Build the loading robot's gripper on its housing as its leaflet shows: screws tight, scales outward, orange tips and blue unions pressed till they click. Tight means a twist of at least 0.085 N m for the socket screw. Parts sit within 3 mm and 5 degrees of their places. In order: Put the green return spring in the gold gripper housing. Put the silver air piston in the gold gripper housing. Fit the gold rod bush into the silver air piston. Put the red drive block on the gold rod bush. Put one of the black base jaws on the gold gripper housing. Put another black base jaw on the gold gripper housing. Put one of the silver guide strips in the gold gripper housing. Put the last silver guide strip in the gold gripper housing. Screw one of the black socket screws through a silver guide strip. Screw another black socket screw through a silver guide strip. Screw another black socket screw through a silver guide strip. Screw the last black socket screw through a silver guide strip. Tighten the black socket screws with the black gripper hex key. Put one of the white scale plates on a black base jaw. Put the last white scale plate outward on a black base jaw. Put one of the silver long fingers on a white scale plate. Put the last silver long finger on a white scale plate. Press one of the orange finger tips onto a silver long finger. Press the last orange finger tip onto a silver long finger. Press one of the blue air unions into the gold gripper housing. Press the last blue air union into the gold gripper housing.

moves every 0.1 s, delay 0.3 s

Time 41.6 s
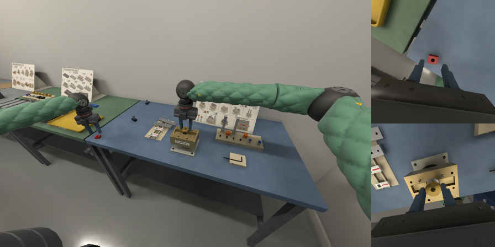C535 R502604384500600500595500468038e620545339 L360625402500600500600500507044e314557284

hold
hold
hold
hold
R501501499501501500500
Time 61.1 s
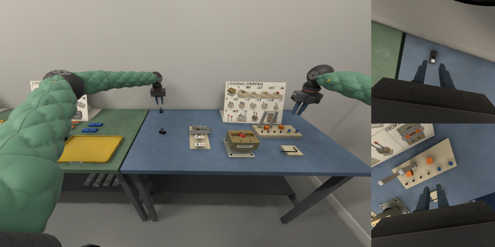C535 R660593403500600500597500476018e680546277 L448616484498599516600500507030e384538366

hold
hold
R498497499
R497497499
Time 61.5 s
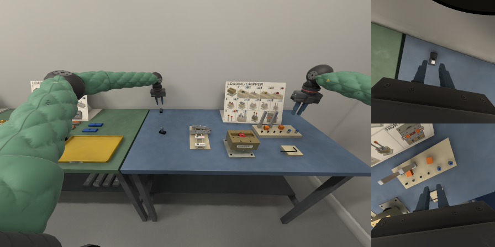C535 R659593403500600500597500476018e680546277 L448617485498599517600500507030e385538367

L498498499
hold
L499499499
hold
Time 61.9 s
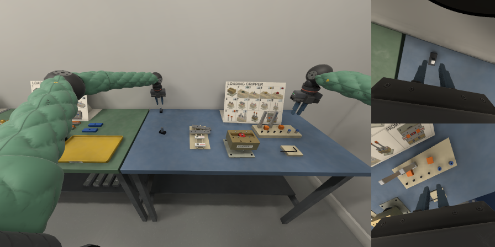C535 R659593403500600500597500476018e680546277 L448617485498599517600500507030e385538367

L500502499
L499509499500499499500
L499515499
L499515499
L500515499
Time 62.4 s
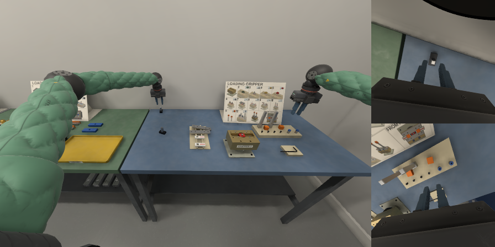C535 R659593403500600500597500476018e680546278 L448617485498599517600500507030e385539367

L499515499
L499511499e514509507
L500506499e514507507
L500502499
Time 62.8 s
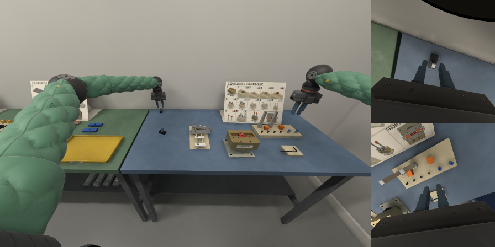C535 R659593403500600500597500476018e680546277 L448625485499599517600500508030e385543367

L499500498
hold
hold
L499498499500500500470
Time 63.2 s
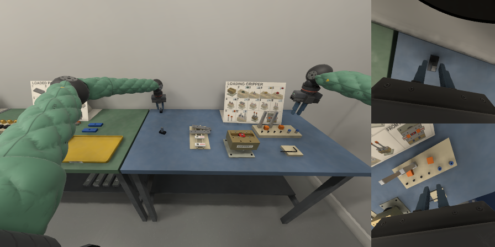C535 R659593403500600500597500476018e680546277 L448629485499599517600500508030e386544368

hold
hold
hold
hold
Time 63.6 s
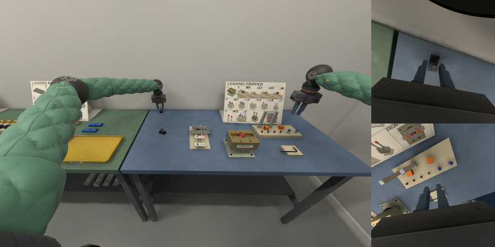C535 R659593403500600500597500476018e680546277 L448629485499599517600500508028e385544368

hold
L499492499
L502485497
L512479488500504500500
L524477477499508501500
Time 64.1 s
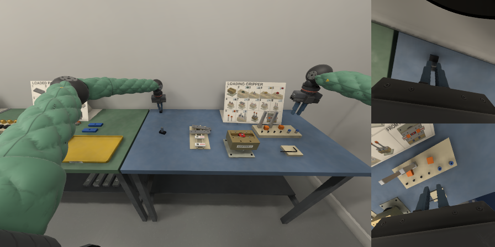C535 R659593403500600500597500476018e680546277 L448629485499599517600500508011e385544368

L532478469498510501500e508490502
L537481466498512500500e509490503
L539483465499513500500e509495504
L538485465499514500500e510495504
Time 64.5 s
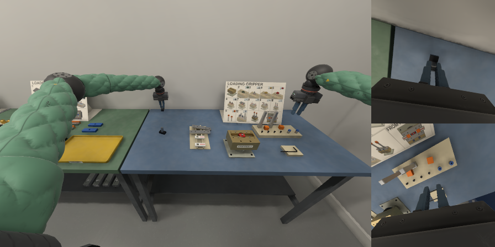C535 R659593403500600500597500476018e680545277 L456620478499599516600501500011e384540366

L539486463498516500500
L538485464498516500500
L540485463498517500500e516496507
L539486464498517500500e518497508
